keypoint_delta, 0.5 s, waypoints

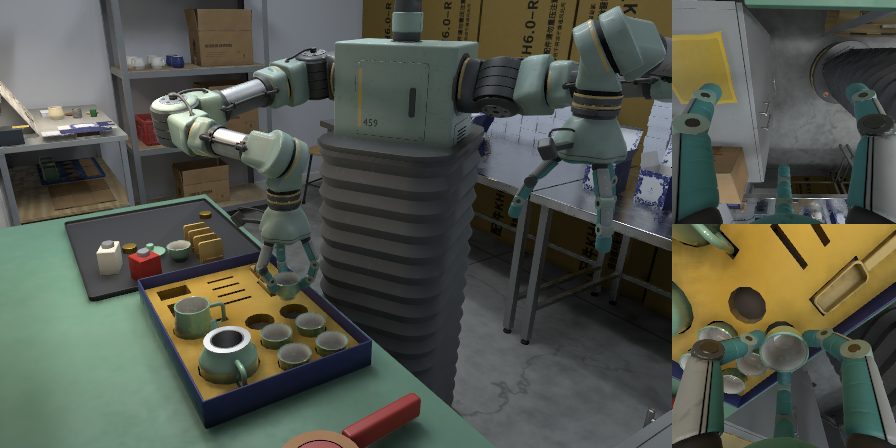R -90 469 871, 0 100 1, 68 -1 73, 47, tips 0 -32 146, 27 16 146, -27 16 146. L 345 276 701, 0 100 0, -88 0 47, 142, tips 0 82 147, 71 -41 147, -71 -41 147. Base. Camera 1456, 0 38 93, 100 0 0

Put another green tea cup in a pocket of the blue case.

R513507493510500510490501488t500510497i488491496m512492496 L499499501500501500500501500 B500500500
